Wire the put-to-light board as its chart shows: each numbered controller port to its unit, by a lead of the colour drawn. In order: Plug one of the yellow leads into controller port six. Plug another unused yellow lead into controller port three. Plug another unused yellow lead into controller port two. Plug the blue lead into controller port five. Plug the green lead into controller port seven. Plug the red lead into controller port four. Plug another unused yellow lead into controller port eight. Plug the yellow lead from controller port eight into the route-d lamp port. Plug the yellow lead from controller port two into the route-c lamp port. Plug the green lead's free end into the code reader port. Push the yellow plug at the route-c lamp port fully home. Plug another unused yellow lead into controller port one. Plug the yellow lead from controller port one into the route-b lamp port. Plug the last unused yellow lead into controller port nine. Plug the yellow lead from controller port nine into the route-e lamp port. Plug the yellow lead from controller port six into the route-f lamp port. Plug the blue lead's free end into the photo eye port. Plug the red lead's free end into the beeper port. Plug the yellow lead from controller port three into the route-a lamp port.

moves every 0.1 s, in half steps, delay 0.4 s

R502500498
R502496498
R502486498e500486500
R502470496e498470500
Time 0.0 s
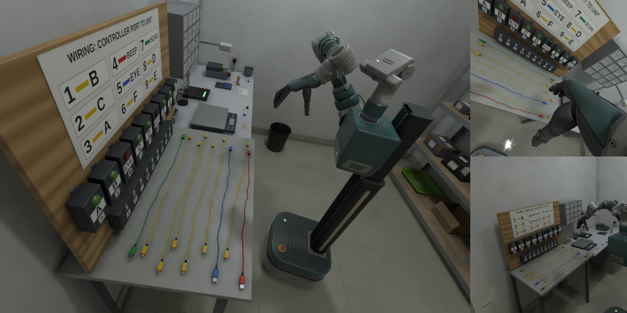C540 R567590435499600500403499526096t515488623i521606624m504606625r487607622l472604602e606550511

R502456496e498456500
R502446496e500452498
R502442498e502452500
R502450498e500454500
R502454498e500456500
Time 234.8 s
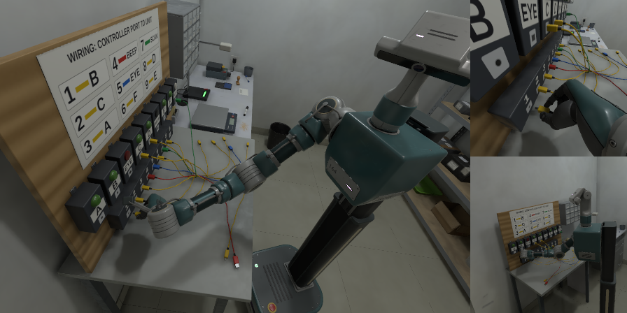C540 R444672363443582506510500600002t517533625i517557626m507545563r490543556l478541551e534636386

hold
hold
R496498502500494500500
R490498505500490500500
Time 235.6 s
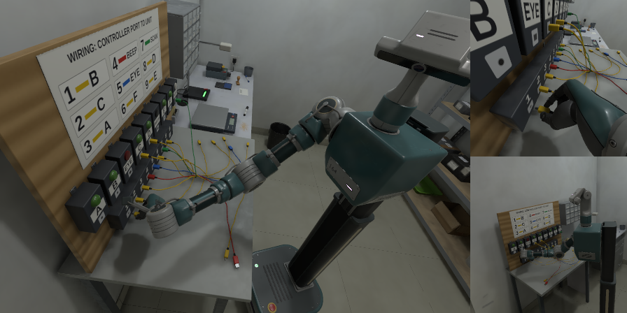C540 R443672363443582504507500600002t517534625i517557626m507545563r490543556l478541551e534636387

R496498498
hold
hold
R500500498
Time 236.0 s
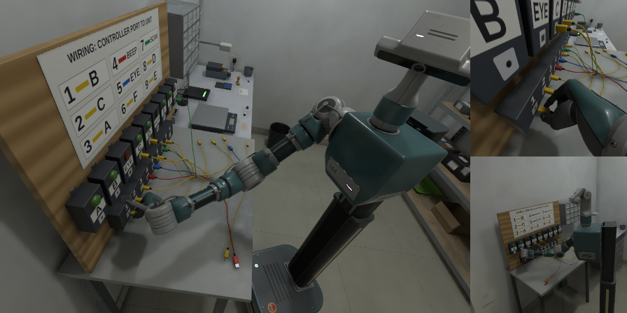C540 R440672363443582502504500600002t516534625i517557626m507545563r490543556l478541551e533635387

hold
hold
hold
R498500498t504521492i503479491
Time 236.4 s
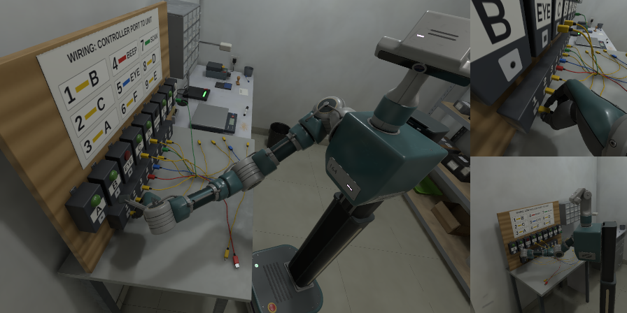C540 R440672363443582502504500600002t516534624i517557626m507545563r490543556l478541551e533635387

R496500496t504524490i504476489
hold
R496498498
R496498498
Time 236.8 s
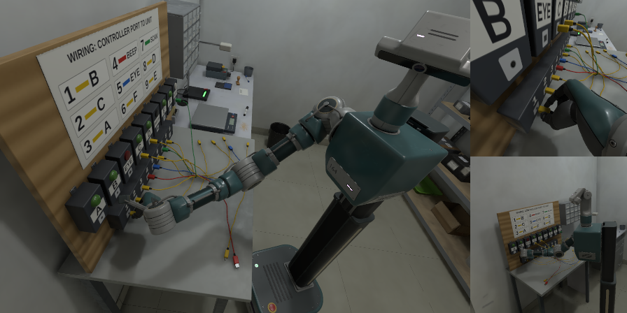C540 R440672363443582502504500600002t516534624i517557626m507545563r490543556l478541551e532635387

R496498498
hold
hold
R494500498
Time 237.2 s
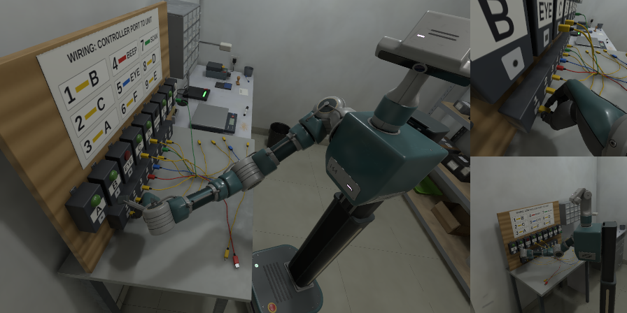C540 R439672363443582502504500600001t516535624i516558626m507545563r490543556l478541551e532634386

hold
R492498498
R492498496
hold
hold
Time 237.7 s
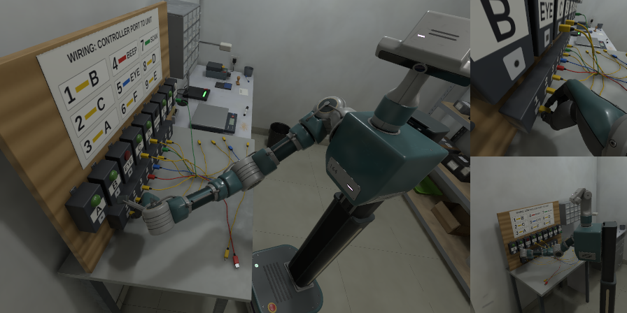C540 R439672363443582502504500600001t516535624i516558626m507545563r490543556l478541551e532633386

R496500498
hold
hold
hold
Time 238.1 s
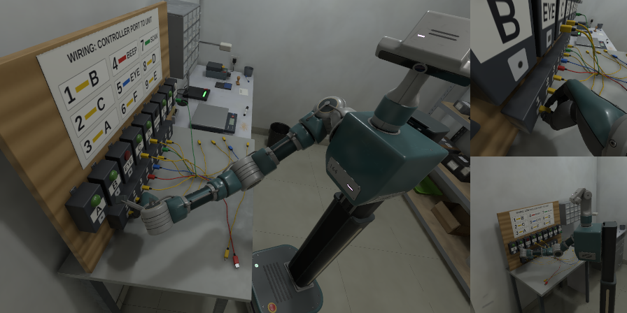C540 R438672363443582502504500600001t516535624i516558626m507545563r490543556l478541551e531633386

R496500498
R494500498
R492500498
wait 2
R498500498t503517494i504481493
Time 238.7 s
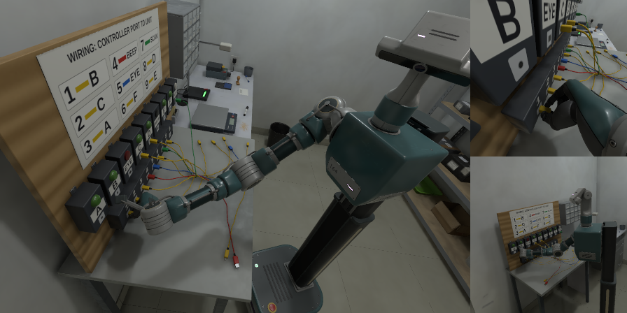C540 R438672363443582502504500600001t515535624i516558626m507545563r490543556l478541551e531632385

R502498500500500500500t501506498i501493498
Rt500499500i500501500
Rt499499500
Rt500498500i499502500
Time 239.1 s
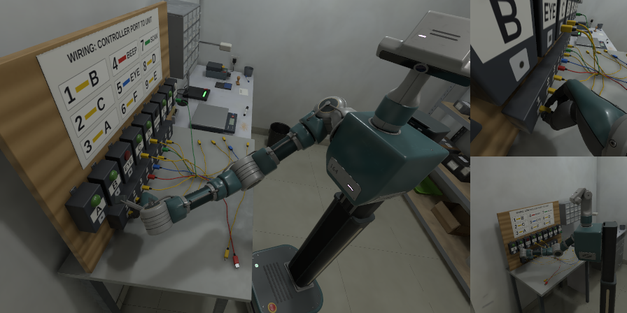C540 R438672363443582502504500600001t515535624i516558626m507545563r490543556l478541551e531632385

R506496500t500498500i499502500
R516484499t500495500i499506499m500500502r500499501l500499501e501506512
R528468499t500492500i500508499m500498504r500500503l501498503
R538448502502498498500t500494500m500499507r500499504l500498505
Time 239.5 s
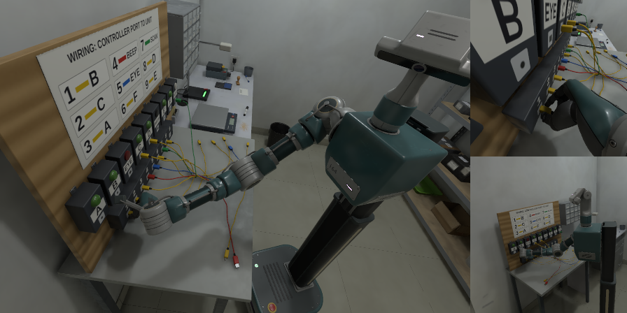C540 R438672363444583503504500600004t515533624i516560626m507545563r490543556l478541551e531632386

R544434508504494496500m500500504r500497505
R543422524508484492500i500501500m500500502r500497504
R538418540513476487500m500500502r500498504l501500502
R533418550515470485500r500500502l501500502e488504573
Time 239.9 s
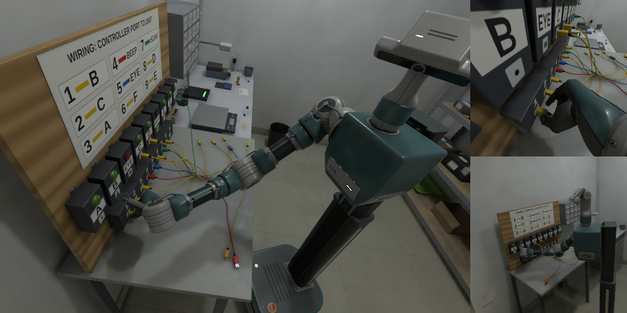C540 R442666363444583502503499600014t515526624i515568625m507543567r490542559l479540554e532636389

R531422552513468483500r500500502e490500567
R529424553511466483500m499500502r500500502l500500502e504510544
R529426553509466485500m499500502r500500502e517518519
R525434555507466486500m500500502l500500502e515518521
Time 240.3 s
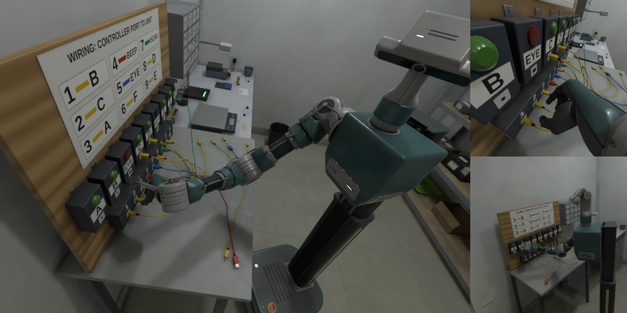C540 R450650370450587501488492599016t515525624i515569625m507543570r490540564l479539557e532639401

R521446563507466488500m500500502r500501501e510510536
R516464575507464488500e507506560
R512480581507464488500m500501502
R511490588509464489500
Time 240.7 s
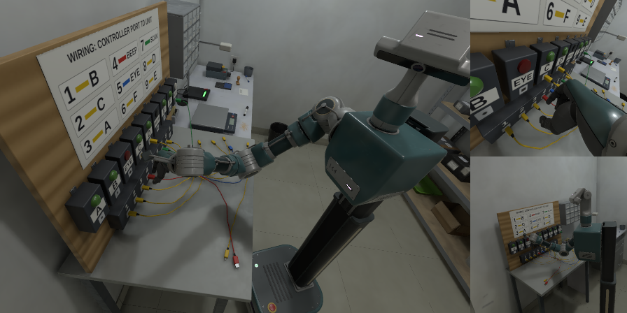C540 R455636381460592495464489593016t515525624i515569625m506543572r490540566l479539559e534642408

R511494590510464491500
R513498591510464493500
R515502591512464493500
R519506591516464495500
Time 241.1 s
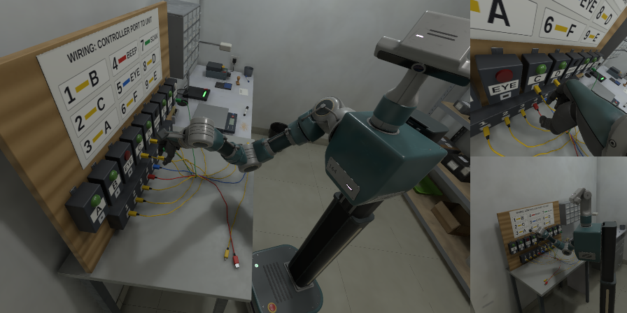C540 R458631398470595491441489580016t515525624i515569625m506544574r490540566l479539560e536643422

R523508591518466495500e551492597
R525510589520468497500e559488595
R527514585524470499500
R526518579526472499500
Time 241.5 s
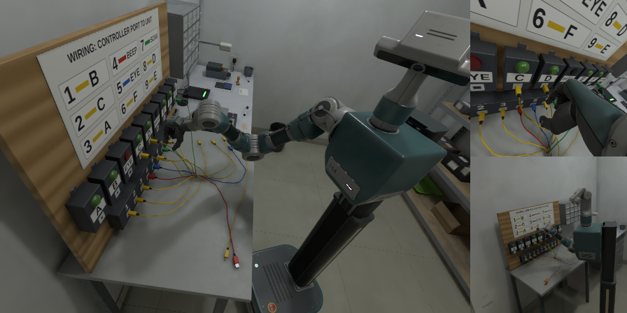C540 R460631415476597492424487564016t515525624i515569625m506544574r490540566l479539560e541643436

R524520571526476499500
R519522559522480499500
R517522547520484499500
R514520535516488501500
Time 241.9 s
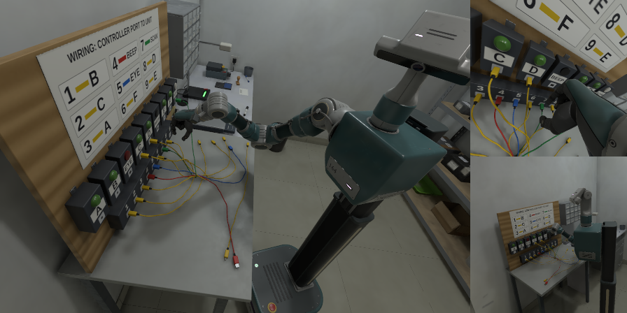C540 R465635436479598503411479540016t515525624i515569625m506544574r490540566l479539560e556641459

R511514525512492501500
R507508514506496500500
hold
hold
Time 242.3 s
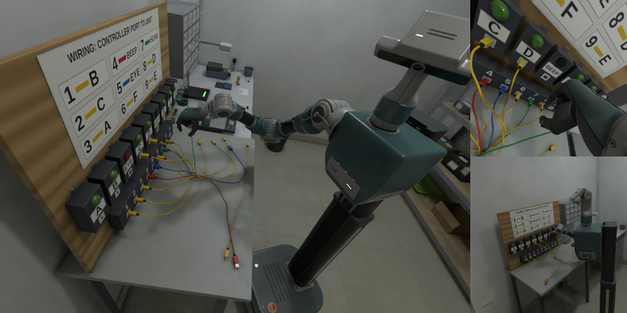C540 R468639447478597515407475526016t515525624i515569625m506544574r490540566l479539560e567639467

hold
hold
R504502502502498500500
R505510512508492500500e516506499
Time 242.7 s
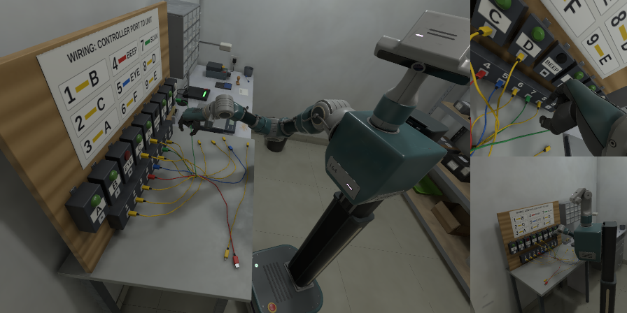C540 R469640449478596517406475523016t515525624i515569625m506544574r490540566l479539560e569638469

R505522528516486499500e528516495
R508534546524480499500e542526490
R513542561532476498500e553530487
R522546575538476498500e563528485
R528548583542478496500e567526484
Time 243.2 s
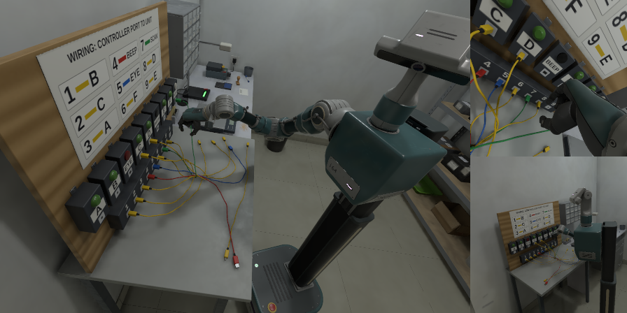C540 R469641450478596518406474521016t515525624i515569625m506544574r490540566l479539560e570639469

R535546584542480496500e565522485
R534538574536484496500e555516487
R529526559528490497500e542510490
R520512535518494497500e524504495
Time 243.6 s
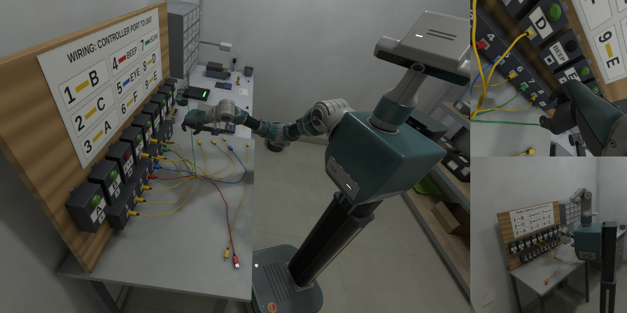C540 R472651465475590537403474498016t515525624i515569625m506544574r490540566l479539560e583645466

hold
hold
hold
hold
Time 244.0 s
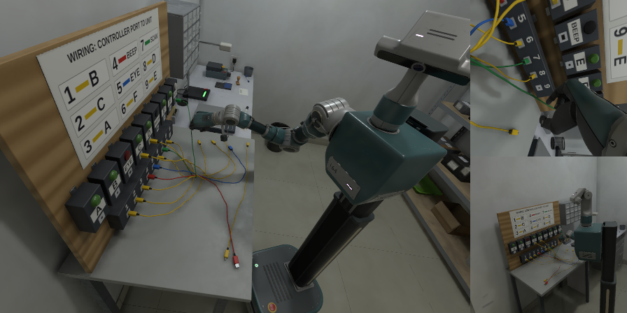C540 R478658480473580554404480483016t515525624i515569625m506544574r490540566l479539560e592648463

R502502500502500500500
R504512506506496500500
R507526514510492497500
R509540522514488493500
R511550527520486491500
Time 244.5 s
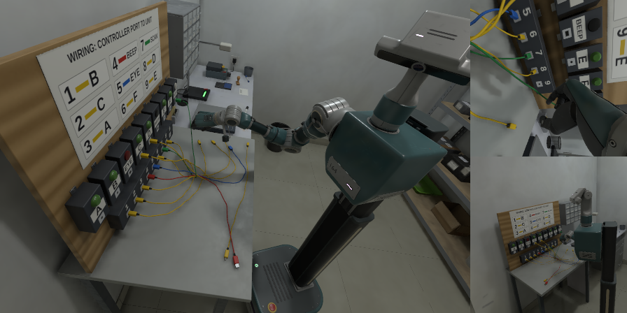C540 R478658481473579555404480482016t515525624i515569625m506544574r490540566l479539560e593648463

R514558533522482491500
R514560533520482491500
R509554526516484491500
R507544514514486493500
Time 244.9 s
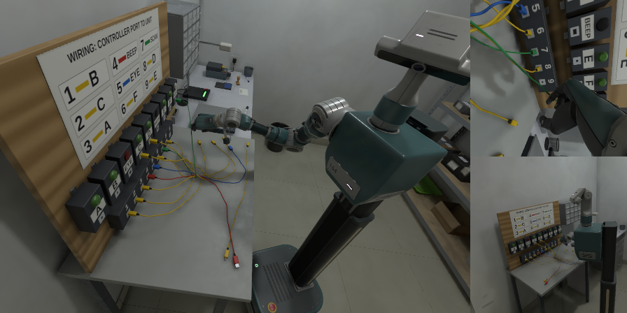C540 R479663484472576559404484476016t515525624i515569625m506544574r490540566l479539560e595646465

R504530504510490495500
R502520500506494496500
R500512498502496498500
R500508498502496500500
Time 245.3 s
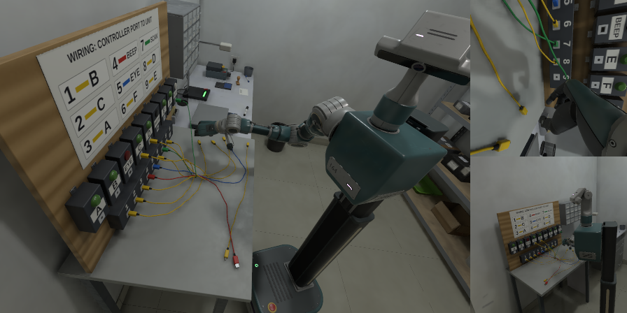C540 R481674491470570565407494463016t515525624i515569625m506544574r490540566l479539560e600642469

hold
R502500498
R502500498
hold
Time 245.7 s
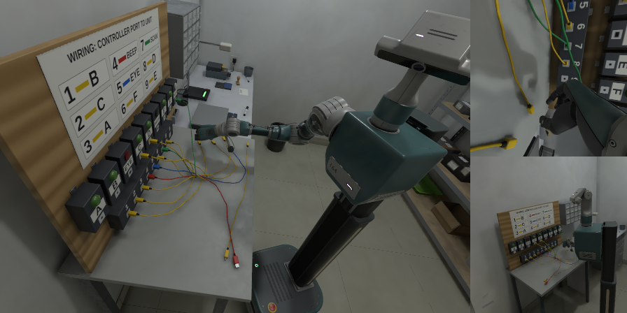C540 R481680491468567567409499458016t515525624i515569625m506544574r490540566l479539560e600641471

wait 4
R500498498
hold
hold
hold
R496510506500504500500
R491520515500508500500
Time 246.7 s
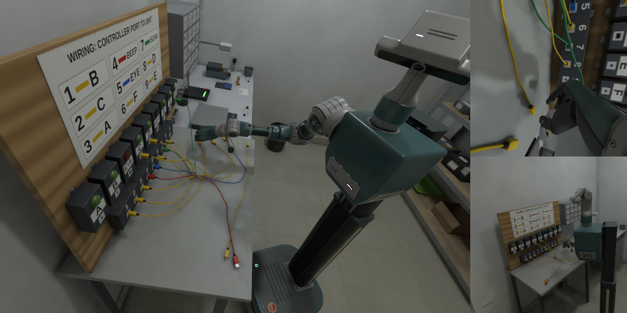C540 R481680491467567567410499457016t515525624i515569625m506544574r490540566l479539560e600641471

R487530519500510500500
R489532517500508500500
R494528508
R500520502502502500500
R502514498
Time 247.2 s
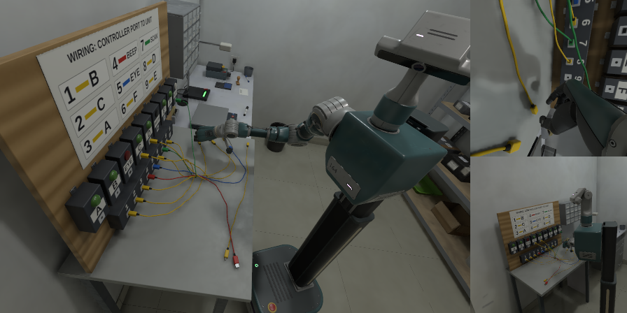C540 R479684494470567568408499461016t515525624i515569625m506544574r490540566l479539560e597644468

R502510498
hold
R502502500
hold
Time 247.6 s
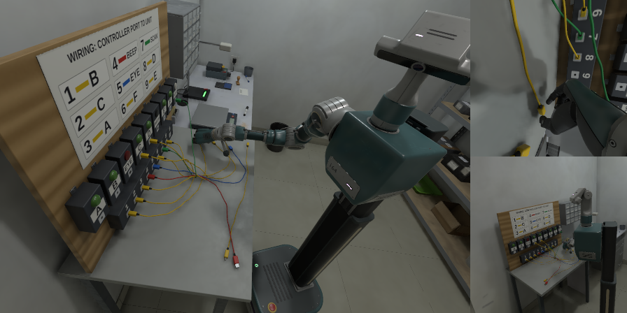C540 R478689495472567569407500463016t515525624i515569625m506544574r490540566l479539560e595646466

R502500498
hold
hold
Rt500504500i500496500
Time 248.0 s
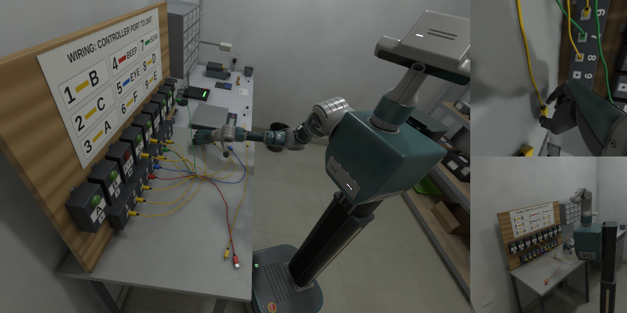C540 R478690495472567569407500463016t515525624i515569625m506544574r490540566l479539560e595646465

hold
Ri500496500
Rt500503500i500496500
Rt500503500i500496500
Rt500503500i500496500
Rt500503500i500496500
Rt500503500i500496500
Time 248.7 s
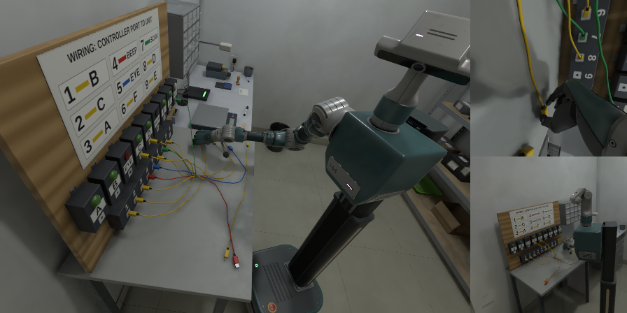C540 R478690495472567569407500463010t515529624i516565625m506544574r490540566l479539560e595646465

Rt500503500i501495500
Rt500499500i500499500
Rt500505499i501495498m500500499r500500499l500500499
Rt501510497i502490496m500500497r500500497l501500497
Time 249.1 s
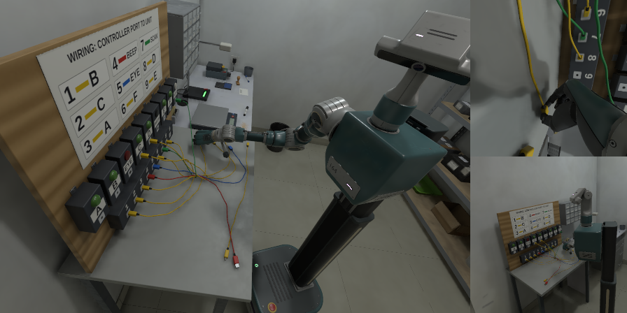C540 R478690495472567569407500463005t515532624i516560625m506544574r490540566l479539560e595646465

Rt501514495i502487495
Rm500500497r500500497
Rt501514496m500500497r500500497l501500497
Rm500500497
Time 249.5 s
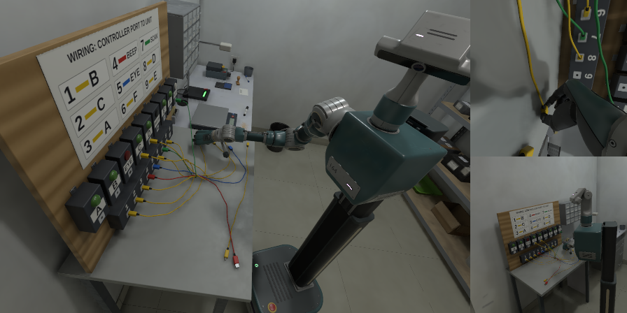C540 R478690495472567569407500463004t515532624i516558625m506544574r490540566l479539559e595646465

R502490500m500500497r500500497
R502476500t502513496m500500497r499500497l500500498
R500456494500498500500
R499438484500494500500m500500497r500501497l500500498
